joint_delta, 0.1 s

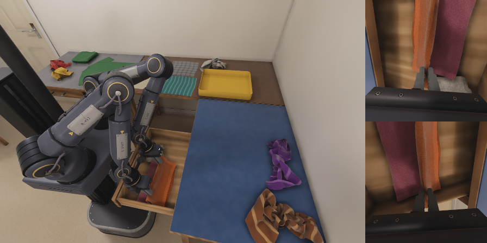R joints -42 76 -37 134 -14 -33 -44, 343 -150 783, 33 -2 -94, 94 -6 33, 6. L joints -8 73 20 122 -122 51 43, 355 16 783, 33 -2 -94, -94 6 -33, 7. Torso joints 575. Base. Camera 582 -441 1589, -13 68 -72, 99 14 -5

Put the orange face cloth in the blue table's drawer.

R525512522495482513504501 L505522496497514484492501 B500500500
